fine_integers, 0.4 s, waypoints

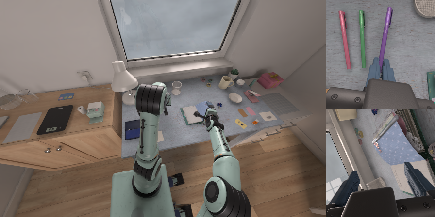R 354 432 114, 36 78 -51, -21 -47 -86, 94. L 92 595 48, 11 44 -89, 97 -24 0, 8. Camera -27 72 724, 12 58 -81, 98 -20 0
35418,43203,11353,-20743,4475,-2557,9400,9235,59485,4759,-22090,-17259,-5317,775

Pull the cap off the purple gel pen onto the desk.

35425,43186,11329,-20745,4475,-2557,9400,9931,57690,6875,-25847,-13786,-5154,2
